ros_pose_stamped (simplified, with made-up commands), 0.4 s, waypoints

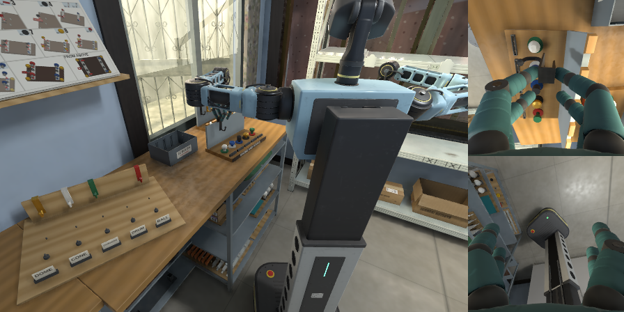R 346 -303 271, 0 0 -100, -68 -73 0, 112, tips 19 -66 131, 19 66 131, -19 66 131, -19 -66 131. L 490 410 217, 0 0 -100, 60 80 0, 15, tips 18 17 131, 19 -15 133, -19 -22 131, -19 22 131. Base. Camera -668 334 676, 86 1 -52, 1 -100 0
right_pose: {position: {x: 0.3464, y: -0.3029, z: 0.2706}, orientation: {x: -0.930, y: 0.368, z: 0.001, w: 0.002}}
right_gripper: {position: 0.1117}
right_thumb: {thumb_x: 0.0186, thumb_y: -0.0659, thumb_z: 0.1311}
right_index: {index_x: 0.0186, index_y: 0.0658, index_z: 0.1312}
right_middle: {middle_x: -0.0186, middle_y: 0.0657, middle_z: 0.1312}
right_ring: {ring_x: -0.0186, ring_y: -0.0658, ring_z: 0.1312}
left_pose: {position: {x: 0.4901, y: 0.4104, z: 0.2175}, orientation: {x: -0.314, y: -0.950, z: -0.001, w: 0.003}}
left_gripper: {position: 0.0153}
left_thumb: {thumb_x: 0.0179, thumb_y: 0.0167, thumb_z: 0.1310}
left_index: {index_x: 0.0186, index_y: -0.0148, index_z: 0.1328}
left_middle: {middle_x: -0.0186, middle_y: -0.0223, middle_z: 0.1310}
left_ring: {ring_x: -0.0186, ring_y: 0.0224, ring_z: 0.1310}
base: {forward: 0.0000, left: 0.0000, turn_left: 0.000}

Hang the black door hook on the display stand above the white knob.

right_pose: {position: {x: 0.3472, y: -0.3000, z: 0.2710}, orientation: {x: -0.930, y: 0.368, z: 0.001, w: 0.001}}
right_index: {index_x: 0.0186, index_y: 0.0657, index_z: 0.1312}
right_ring: {ring_x: -0.0186, ring_y: -0.0657, ring_z: 0.1312}
left_pose: {position: {x: 0.4910, y: 0.4131, z: 0.2161}, orientation: {x: -0.314, y: -0.950, z: 0.001, w: 0.003}}
left_gripper: {position: 0.0007}
left_thumb: {thumb_x: 0.0179, thumb_y: 0.0117, thumb_z: 0.1294}
left_index: {index_x: 0.0186, index_y: -0.0068, index_z: 0.1302}
left_middle: {middle_x: -0.0186, middle_y: -0.0226, middle_z: 0.1311}
left_ring: {ring_x: -0.0186, ring_y: 0.0227, ring_z: 0.1311}
base: {forward: 0.0001, left: 0.0005, turn_left: 0.001}
